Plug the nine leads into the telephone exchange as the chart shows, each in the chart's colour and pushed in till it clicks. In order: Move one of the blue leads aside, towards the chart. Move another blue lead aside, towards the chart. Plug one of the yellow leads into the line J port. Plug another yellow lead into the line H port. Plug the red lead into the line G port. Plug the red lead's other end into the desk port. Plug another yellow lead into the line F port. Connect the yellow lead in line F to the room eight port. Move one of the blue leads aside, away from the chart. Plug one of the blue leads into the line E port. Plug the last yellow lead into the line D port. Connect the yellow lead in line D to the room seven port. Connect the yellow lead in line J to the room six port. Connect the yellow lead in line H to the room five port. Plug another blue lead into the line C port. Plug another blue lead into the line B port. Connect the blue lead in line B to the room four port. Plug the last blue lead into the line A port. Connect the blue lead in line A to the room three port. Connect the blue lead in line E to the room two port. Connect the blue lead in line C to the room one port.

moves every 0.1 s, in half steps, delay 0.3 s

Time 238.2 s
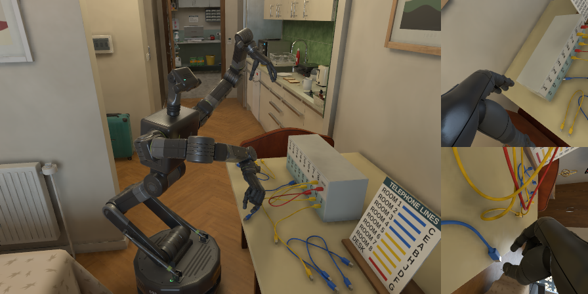C524 R520683498455576453572500431011t515528625i515565626m507544574r490540566l478539559e474610484 L546575621500600500409500541096t515512623i521394624m504394625r487393622l472396602e513584683

R499520498495500503500
R497510499
R498502501
hold
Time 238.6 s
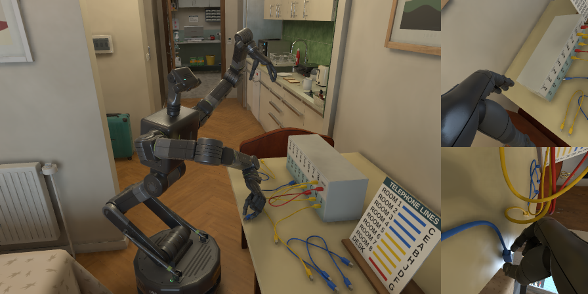C524 R520690498448566446572500431011t515528625i515565626m507544574r490540566l478539559e481615491 L546575621500600500409500541096t515512623i521394624m504394625r487393622l472396602e513584683

Rt500504500i500496500
Rt499506500i500494500
Rt500506500i501494500
Rt500506500i501493500
Rt500506500i501494500
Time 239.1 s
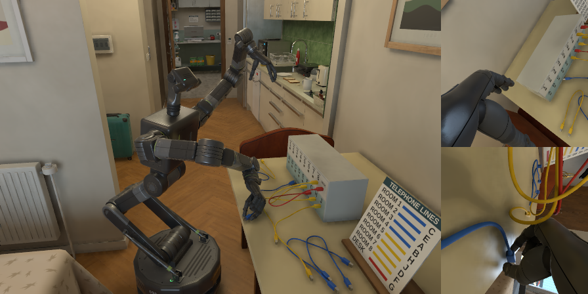C524 R520691498448566446572500431010t515529625i515565626m507544574r490540566l478539559e481616492 L546575621500600500409500541096t515512623i521394624m504394625r487393622l472396602e513584683

Rt500506498i500494498
Rt501516494i502485494m500500498r500501498l501500498
Rt503525489i505476488m500500497r500500497
Rt503527488i505474487m500500497r500500497l501501497
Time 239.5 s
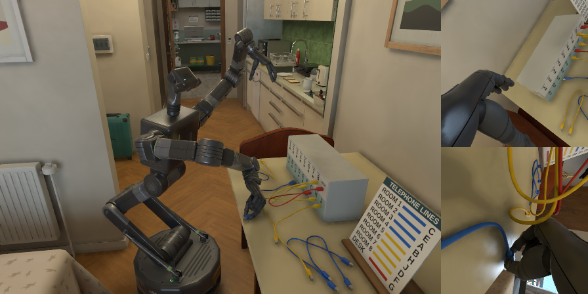C524 R520691498448566446572500431002t515534625i516559627m507544574r490540566l478539559e481616492 L546575621500600500409500541096t515512623i521394624m504394625r487393622l472396602e513584683

Rt503527488i505473487m500500497r500500497
Rt503527488m500500497r500500497l501500498
Rm500500497r500500497l500500498
Rm500500497r500500497l500500498
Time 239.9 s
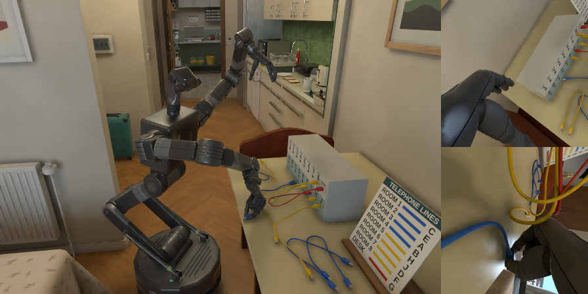C524 R520691498448566446572500431000t515536624i516557625m507544571r490540563l479539557e481616492 L546575621500600500409500541096t515512623i521394624m504394625r487393622l472396602e513584683

R498494501t503528487i504472486m500500497l500500498
R503472517t504529487i505471485m500500497r500501497l500501498
R508444537500498500500m500500497l500501498
R515414556500490500500m500500497l500501498
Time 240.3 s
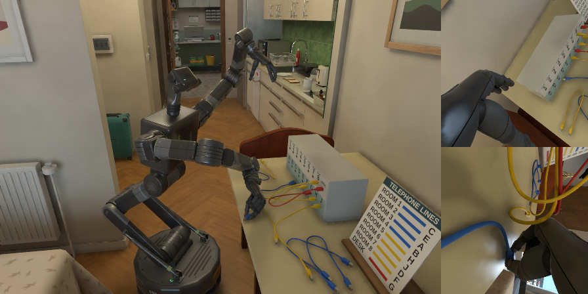C524 R520691498448566446572500431000t515537624i517557626m507544568r490540560l479540554e481616492 L546575621500600500409500541096t515512623i521394624m504394625r487393622l472396602e513584683

R516392567500478500500m500501498r500501499e501416546
R513376566500464500500l500501499e483390542
R509370559498454501500e469396530
R503372549493446504500r499501499
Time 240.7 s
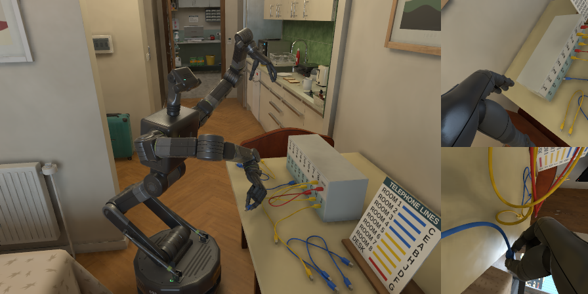C524 R523677507451566443576500435000t515537624i516557625m507544564r490541557l478541552e482605498 L546575621500600500409500541096t515512623i521394624m504394625r487393622l472396602e513584683

R503374540485442506500
R499380531478442506500
R497384523473442505500e439430499
R494386517469440502500e429436490
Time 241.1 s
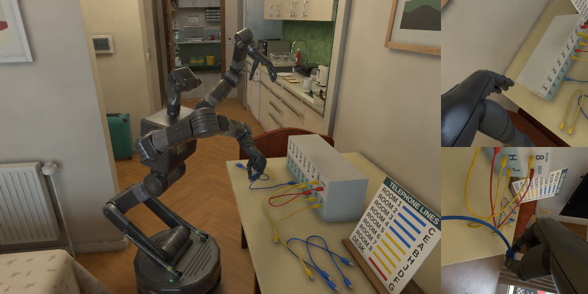C524 R526653518470564429592500461000t515537624i516557625m507545563r490542556l478542551e476589502 L546575621500600500409500541096t515512623i521394624m504394625r487393622l472396602e513584683

R491390512468442498500e425454472
R492392510469440495500e423474452
R492392507470440492500e417486442
R491390505471440489500e411494439
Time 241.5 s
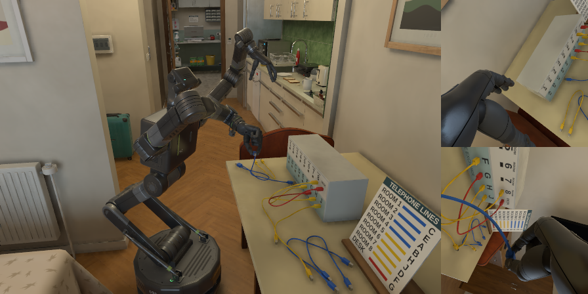C524 R527628523504547412600500504000t515537624i516557625m507545563r490542556l478542551e463574501 L546575621500600500409500541096t515512623i521394624m504394625r487393622l472396602e513584683

R493390504472442491500e417514430
R497386495467444491500e432542419
R503388477464446493500e435556420
R516408444469452499500e431558429
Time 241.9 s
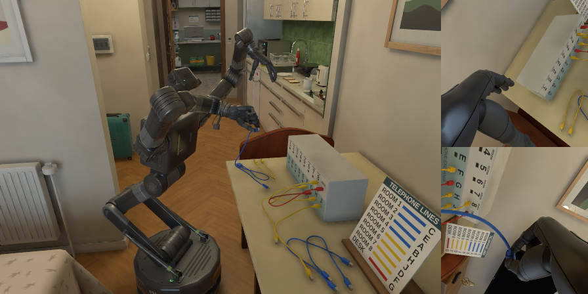C524 R527604525545526415588500547000t515537624i516557625m507545563r490542556l478542551e445570489 L546575621500600500409500541096t515512623i521394624m504394625r487393622l472396602e513584682

R523430417476456507500
R526456406482462508500
R527476403481466507500
R528494402481470507500
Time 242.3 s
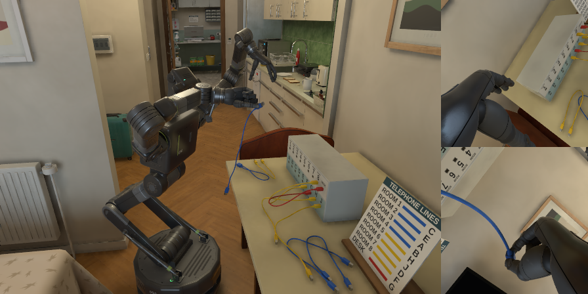C524 R530580521576505436563513576000t515537624i516557625m507545563r490542556l478542551e430580474 L546575621500600500409500541096t515512623i521394624m504394625r487393622l472396602e513584683

R528522405476472507500
R528558414470472508500
R525592448464480514500e509540483
R518616499461492525500e515508498
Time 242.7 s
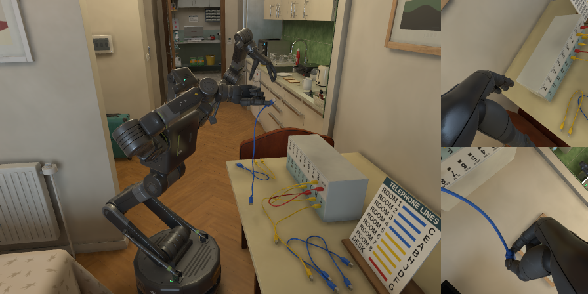C524 R536574502590503456541527587000t515537624i516557625m507545563r490542556l478542551e422591465 L546575621500600500409500541096t515512623i521394624m504394625r487393622l472396602e513584683

R516618551458506532500e535472516
R521608583457514530500e561450533
R526596599457516525500e584436553
R529592604456516524500
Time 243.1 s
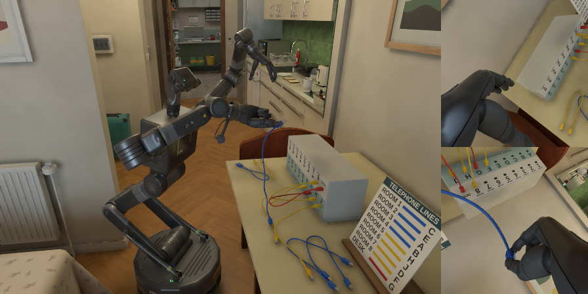C524 R542593491595506469524551582000t515537624i516557625m507545563r490542556l478542551e424599462 L546575620500600500409500541096t515512623i521394624m504394625r487393622l472396602e513584683

R528588602457514521500
R525596601458512523500
R522602594459508524500e621478612
R517608585458506527500e615494620
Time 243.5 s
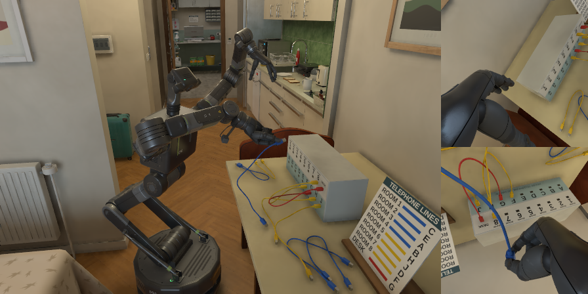C524 R547615510589512456519579558000t515537624i516557625m507545563r490542556l478542551e441587472 L546575621500600500409500541096t515512623i521394624m504394625r487393622l472396602e513584683

R512616576460504526500e607516618
R509622567465502523500e600552599
R519624556469500514500e597592582
R538622549471500506500e589630561 Le502502499
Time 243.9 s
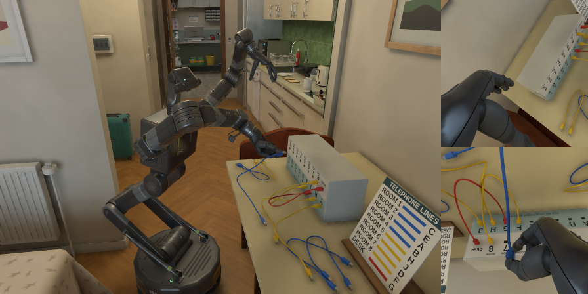C524 R553638529583511446506595529000t515537624i516557625m507545563r490542556l478542551e467582495 L546575621500600500409500541096t515512623i521394624m504394625r487393622l472396602e513584683

R561610541479498500500e573656545
R580592534490498499500e549656536
R577566520e528626532
R561538508e515590526
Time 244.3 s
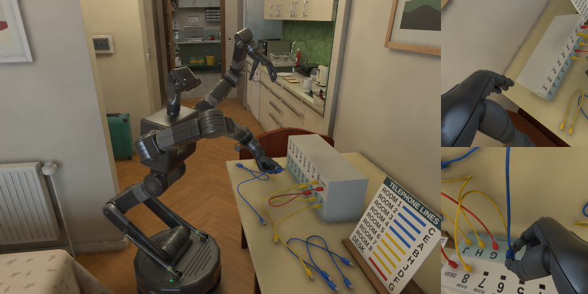C524 R560667543581505442495600502000t515537624i516557625m507545563r490542556l478542551e491609516 L546575621500600500409500541096t515512623i521394624m504394625r487393622l472396602e513584682

R536516502e506548515
R513504499
hold
R498496497
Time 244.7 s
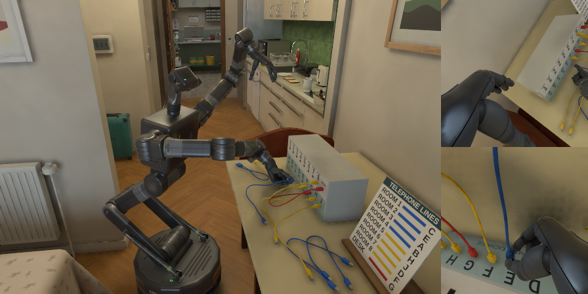C524 R574680547581503442495600499000t515537624i516557625m507545563r490542556l478542551e495627521 L546575621500600500409500541096t515512623i521394624m504394625r487393622l472396602e513584683

R498496497500500500500
hold
R499498498503500501500
R503496498514502501500e497516488
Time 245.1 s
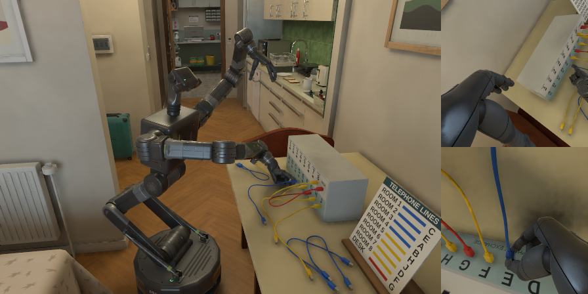C524 R576680548582503443496600500000t515537624i516557625m507545563r490542556l478542551e495629521 L546575621500600500409500541096t515512623i521394624m504394625r487393622l472396602e513584682

R509496495524504502500e495528480
R511498496517502502500e496528489
R512498497e499520503
R511498503e502516511
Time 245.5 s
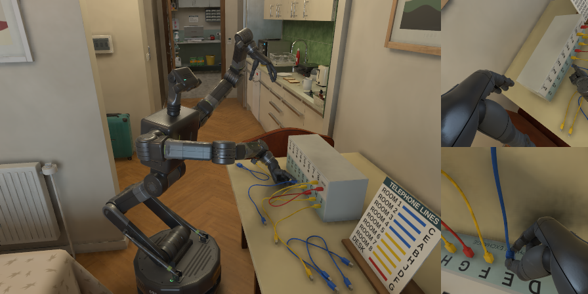C524 R577680547581508442495600507000t515537624i516557625m507545563r490542556l478542551e494632519 L546575621500600500409500541096t515512623i521394624m504394625r487393622l472396602e513584682

R508498502e502516511
R507496500e501516506
R504496500e500514504
hold
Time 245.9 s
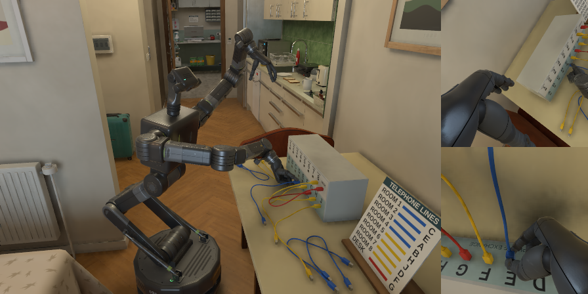C524 R579681547581511442494599512000t515537624i516557625m507545563r490542556l478542551e494635519 L546575621500600500409500541096t515512623i521394624m504394625r487393622l472396602e513584683

hold
R499498498
hold
Rt504534483i507466481r500501500
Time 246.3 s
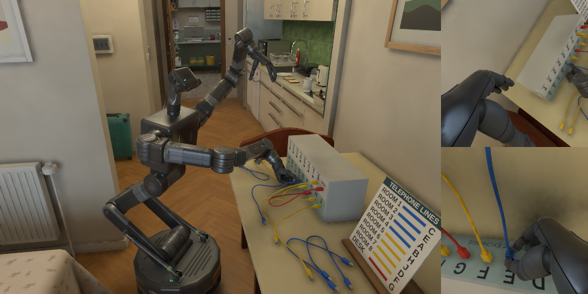C524 R580681547581511442494599512000t516537624i516557625m507545563r490542556l478542551e494637520 L546575621500600500409500541096t515512623i521394624m504394625r487393622l472396602e513584682

R504496500499502503500t505538479i508462477
R508496502499502505500t505539478i509462476e502510520
R510494501500502507500e502514522
R510496501500500507500i509461476e502510520
R512496500500500507500e503504521
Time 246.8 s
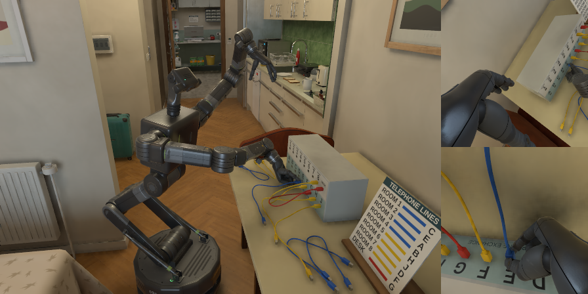C524 R581680548580512442493599511000t516537624i516557626m507545563r490543556l478542551e494638521 L546575621500600500409500541096t515512623i521394624m504394625r487393622l472396602e513584682

R513496499
R516496500500498504500
R516496500t503537479
R513496499
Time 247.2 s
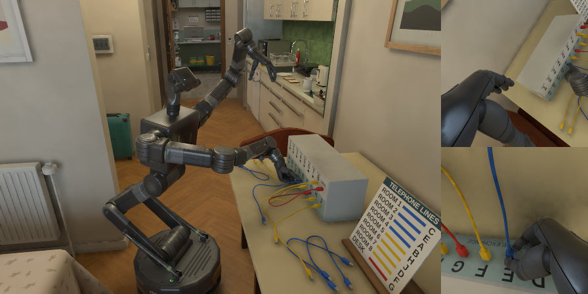C524 R582680548579516441488599511000t517538624i516558626m507545563r490543556l478542551e495639524 L546575621500600500409500541096t515512623i521394624m504394625r487393622l472396602e513584682

hold
hold
R508498498t501536480i509460475
R501498497t500533483i508463478
R494498497t500525489i506471486
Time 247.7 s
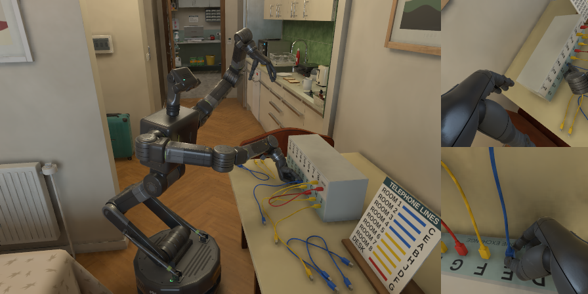C524 R583680548579518441486598510000t518538624i516558626m507545563r490543556l478542551e495639526 L545575621500600500409500541096t515512623i521394624m504394625r487393622l472396602e513584682

R494496497500500500500t500509497i502490497
R495496499t501500500i500501500
Rt501500500i500502500
Rt501499499
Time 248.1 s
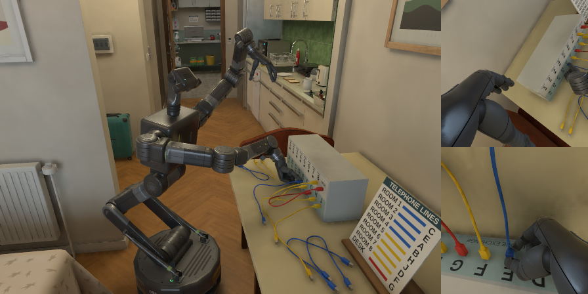C524 R583680548579517442486598510000t517537624i516558626m507545563r490543556l478542551e495639525 L546576621500600500409500541096t515512623i521394624m504394625r487393622l472396602e513584682

Rt501499499i500502499
Rt500495499i499505499m500500502r500499501l500499501
Rt499491500i499508499m500501504r500500503l500500503
Rt498493501i499505500m500499506r500499504l500499504
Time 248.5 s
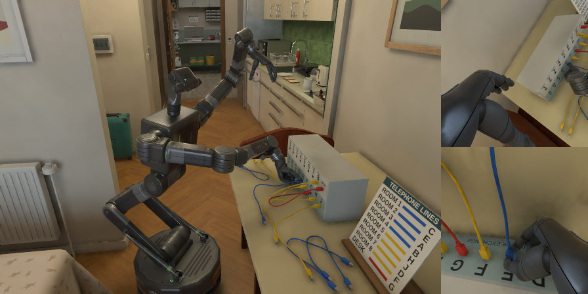C524 R583680548579518442486598510003t518535624i516561626m507545563r490543556l478542551e495639524 L546575621500600500409500541096t515512623i521394624m504394625r487393622l472396602e513584682

Rt498496501m500499503r500499503l501497504
Rm500498505r500497504l501498505
Rm499499505r500498504
R494496501i500499500m499500505
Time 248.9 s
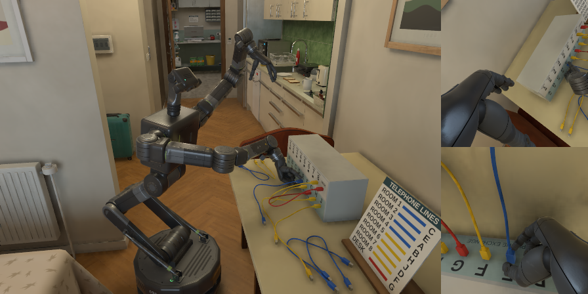C524 R583680548579518441486598510014t516527624i515568625m507544568r490542560l478540555e495639524 L546575621500600500409500541096t515512623i521394624m504394625r487393622l472396602e513584682

R482494508r500500502l501500502
R466488518500498500500r500500502
R439470522502488499500m500500501
R416450519502476499500
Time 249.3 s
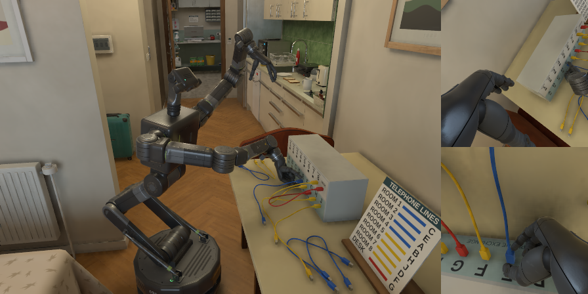C524 R581680549579518442486598510014t516527624i515568625m506543573r490540564l479539559e495639524 L546575621500600500409500541096t515512623i521394624m504394625r487393622l472396602e513584682

R403432501500464500500
R402422488500454500500
R406420481500450500500e450452390
R409422484500452500500
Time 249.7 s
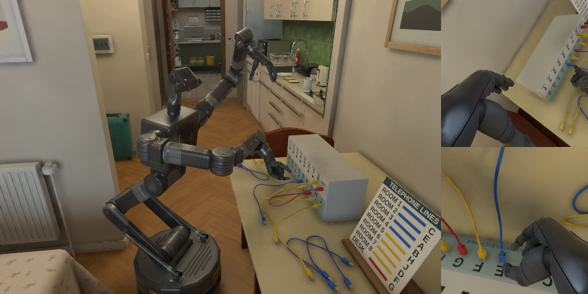C524 R568673553586518452485598509013t516527624i515567625m506543574r490540565l479539560e493637515 L546575621500600500409500541096t515512623i521394624m504394625r487393622l472396602e513584682

R423432487498458501500
R444450491498470501500
R469470495500484500500
R489490497500494500500
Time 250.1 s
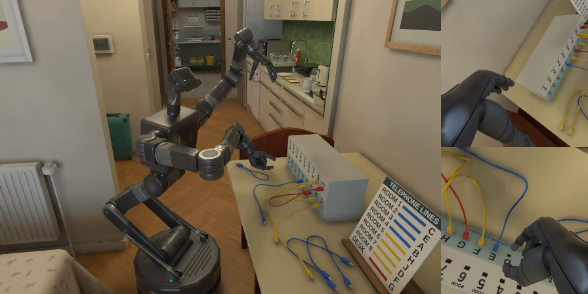C524 R549656551597518485483598503013t516527624i515567625m506543574r490540565l479539560e482628492 L546575621500600500409500541096t515512623i521394624m504394625r487393622l472396602e513584682

hold
hold
hold
R497496499 B500507505
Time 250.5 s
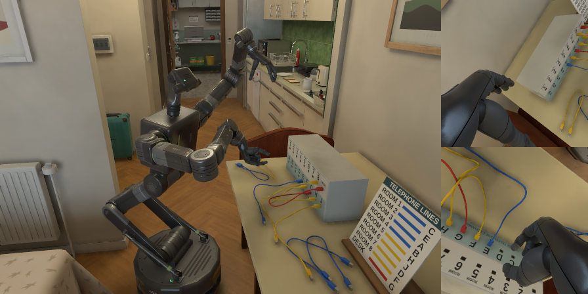C524 R544652550598518496482598501013t516527624i515567625m506543574r490540565l479539560e477624484 L546575621500600500409500541096t515512623i521394624m504394625r487393622l472396602e513584682

B499518514
B498531524
B497542532
B497550538
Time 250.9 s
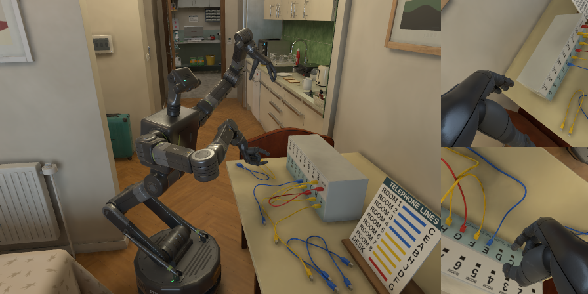C524 R544652552598518497482598501013t516527624i515567625m506543574r490540565l479539560e478624485 L546575622500600501409500541096t515512623i521394624m504394625r487393622l472396602e513584684

B496554542
B496555543
B496553541
B496547537
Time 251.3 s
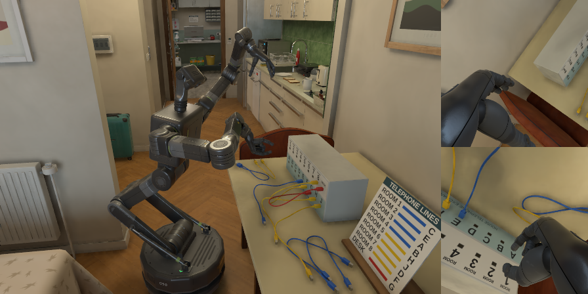C524 R555652584598518507482598499013t516527624i515567625m506543574r490540565l479539560e493624507 L549576654500600500405500531096t515512623i521394624m504394625r487393622l472396602e510585707

B497540531
B498528522
B499516513
hold
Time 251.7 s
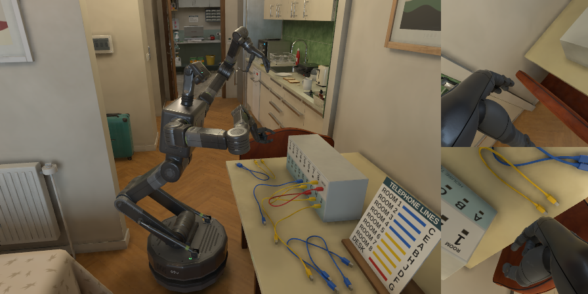C524 R562652620597518518482598496013t516527624i515567625m506543574r490540565l479539560e510624537 L548576689500600500402500520096t515512623i521394624m504394625r487393622l472396602e503584738

hold
hold
hold
hold
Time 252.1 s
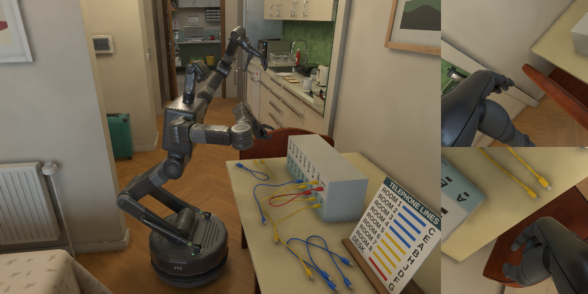C524 R563652630596518521482598496013t516527624i515567625m506543574r490540565l479539560e515624548 L547575698500600500401500516096t515512623i521394624m504394625r487393622l472396602e500584749

hold
hold
hold
R492500494493500512500 L497498497
